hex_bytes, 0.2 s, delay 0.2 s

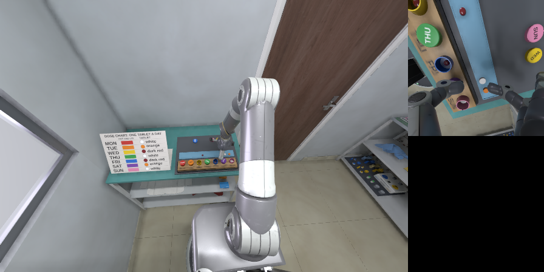R 138 848 570, 1 100 5, 28 -5 96, 45, tips 0 -36 157, 30 124 157, 0 33 160, -30 124 157. Base. Camera 921, 0 76 65, 100 0 0

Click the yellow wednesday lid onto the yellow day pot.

88FA168247F58116C8B2E800800800800800800800800800800800800800800800
